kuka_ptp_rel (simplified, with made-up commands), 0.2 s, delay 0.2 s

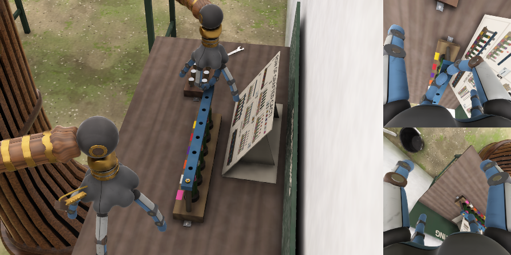R joints 86 94 -82 104 96 -97 -72, 557 -594 380, 0 0 -100, 0 100 0, 195, tips 0 -110 179, 109 0 179, 0 109 179, -109 0 179. L joints 44 70 -85 103 -106 94 119, 673 146 187, 0 -10 -99, 48 87 -9, 7, tips 0 13 162, 127 0 172, 0 -13 162, -121 0 174. Torso joints 415. Base. Camera 858 -1196 1328, -13 69 -71, 99 17 -2

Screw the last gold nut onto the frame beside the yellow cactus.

R: PTP_REL {A1 -0.01, A2 -0.04, A3 -0.05, A4 0.00, A5 -0.05, A6 0.04, A7 0.01}
L: PTP_REL {A1 -0.07, A2 0.92, A3 -0.78, A4 -0.49, A5 1.12, A6 -1.06, A7 -20.70}
L: GRIP(0.0)
